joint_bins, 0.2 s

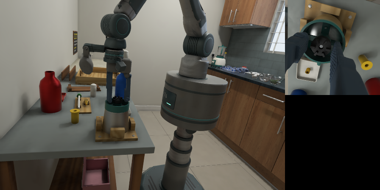R joints -24 38 105 0 37 122, 522 218 954, -1 0 -100, 99 -15 -1, 45. Torso joints 255. Base. Camera 633 806 1171, -35 -89 -31, -94 33 12

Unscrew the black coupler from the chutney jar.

130 126 132 128 125 201 127 128 128 128 128
